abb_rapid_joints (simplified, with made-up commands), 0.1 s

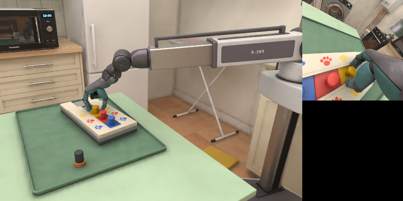R joints 18 84 202 -11 -48 16, 800 -254 67, 0 -2 -100, 87 -49 1, 39, tips 15 21 121, 24 75 123, 6 74 123, -8 30 73, -17 31 64. Torso joints 635. Camera 886 647 470, -31 -87 -38, -94 33 2
MoveAbsJ [17.9,84.2,202.2,-10.6,-47.7,15.7], v10, fine, tool0;
g_MoveTo 38.6;
Set_thumb [14.6,20.6,121.5];
Set_index [23.7,74.8,122.5];
Set_middle [6.0,73.6,122.8];
Set_ring [-8.5,30.2,73.3];
Set_little [-17.2,30.6,64.1];
Set_torso [635.3];

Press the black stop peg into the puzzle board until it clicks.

MoveAbsJ [17.8,84.8,201.7,-10.6,-48.3,15.6], v30, fine, tool0;
g_MoveTo 40.5;
Set_thumb [14.7,19.8,121.4];
Set_index [23.4,75.2,122.3];
Set_middle [6.0,75.5,122.8];
Set_ring [-8.5,31.1,76.6];
Set_little [-17.8,32.2,69.0];
